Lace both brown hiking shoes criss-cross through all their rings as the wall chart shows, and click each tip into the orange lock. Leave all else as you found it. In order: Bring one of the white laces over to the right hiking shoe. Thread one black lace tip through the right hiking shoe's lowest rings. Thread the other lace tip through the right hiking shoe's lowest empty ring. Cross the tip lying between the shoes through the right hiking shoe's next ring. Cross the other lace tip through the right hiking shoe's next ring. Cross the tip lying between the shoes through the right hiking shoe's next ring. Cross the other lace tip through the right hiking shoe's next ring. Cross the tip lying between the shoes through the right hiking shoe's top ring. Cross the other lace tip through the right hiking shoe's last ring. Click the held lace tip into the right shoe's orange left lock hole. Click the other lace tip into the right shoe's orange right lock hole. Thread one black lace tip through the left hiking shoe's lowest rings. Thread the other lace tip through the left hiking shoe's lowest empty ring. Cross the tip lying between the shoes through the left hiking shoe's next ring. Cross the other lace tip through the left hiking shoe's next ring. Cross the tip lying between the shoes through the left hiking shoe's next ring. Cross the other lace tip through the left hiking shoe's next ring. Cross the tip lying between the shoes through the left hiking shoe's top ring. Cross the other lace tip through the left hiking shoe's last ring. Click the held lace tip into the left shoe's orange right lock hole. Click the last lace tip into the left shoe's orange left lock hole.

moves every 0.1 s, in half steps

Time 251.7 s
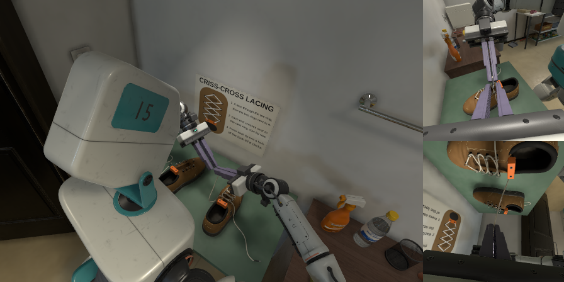C543 R522668391441550563427500432003e584639276 L520669394556558441427500431014e407633441

L495498505
L489494512
R502502498494502501500 L477492520503502503500
R504506493482506500500 L464492525512506509500
R505512485461514502500 L447494529527512518500
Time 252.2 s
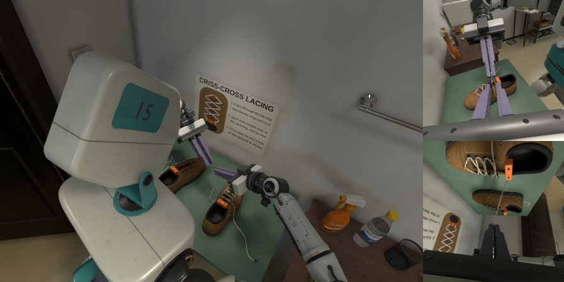C543 R523669390442554561426495433003e584638277 L515668398553562442426501433014e404632440

R509516477444524504500 L432498532537518527500
R510518472432532503500 L428502531542522532500
R513520470426538500500 L430504528540522531500
R512520472425542496500 L449504519529518525500
R510520472426546492500 L471502512517510516500
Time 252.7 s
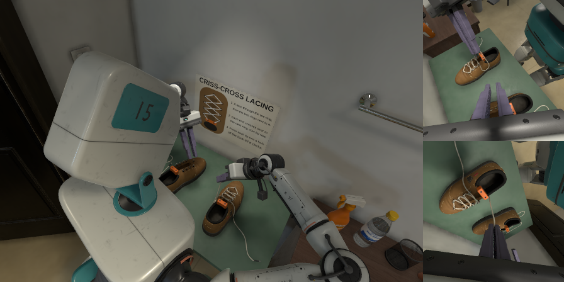C543 R526674382455583533411462474003e580620289 L497668405525588461415501448014e407622439

R510522474429550487500e459428575 L487502505508504508500
R510522474434552482500e450432577
R508520475438552476500
R507522477442550473500
R506530481454542476500
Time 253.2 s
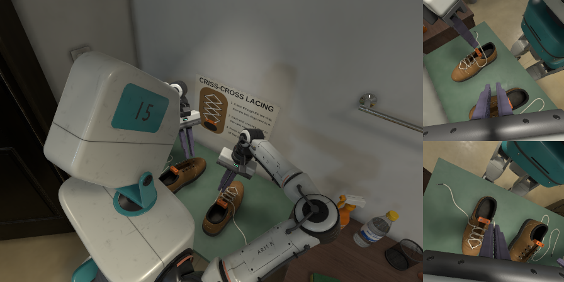C543 R528680375478597491410484539003e567604311 L496668406522591464414500449014e408621438

R505536487468532479500
R504542493482518488500
R502544498
R500534500500500500500
R500522500
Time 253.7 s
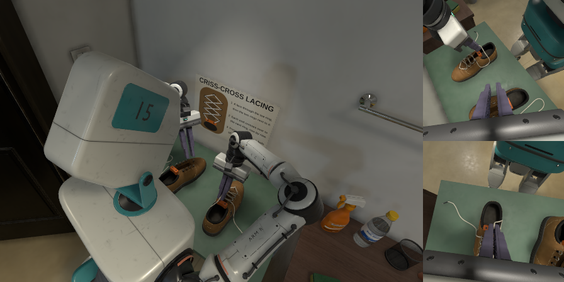C543 R529690373486597478416500554003e563606320 L496668406522591464414500449014e408621438

R500510500
hold
hold
R498500500
R494502501
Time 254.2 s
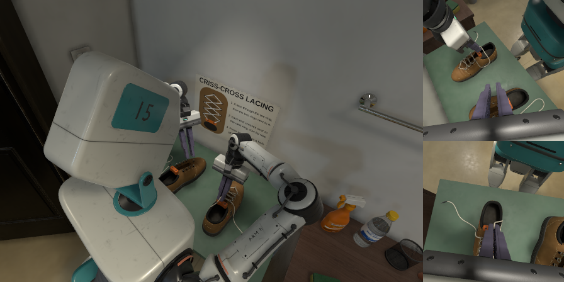C543 R529692373486597478416500554003e563607320 L496668406522591463414500449014e408621438

R492504500
R496508499
R500510500
R500510500
R500512500
